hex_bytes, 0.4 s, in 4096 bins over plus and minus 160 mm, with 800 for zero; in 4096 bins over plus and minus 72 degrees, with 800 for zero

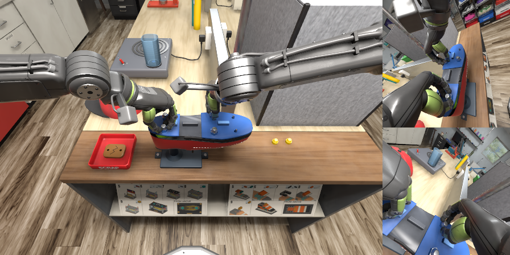R 61 382 374, 0 100 4, -2 -4 100, 11, tips 12 34 124, 25 59 125, 6 61 126, -10 40 63, -21 40 56. L -75 382 323, 3 100 0, -81 3 -59, 12, tips 16 -33 123, 24 -61 125, 6 -59 124, -9 -40 63, -21 -39 57. Base. Head 0 50. Camera 1387, 0 77 64, 100 0 0

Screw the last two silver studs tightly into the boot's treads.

81F8048068007E6B05FF98158078037FC7F07F77FF7F17E98017FE7D57FD7FB7DB7F38027FF800820B02FFF7F17ED7F77F48207F28008008007F58027CF7FB7FF7DD800800800800800
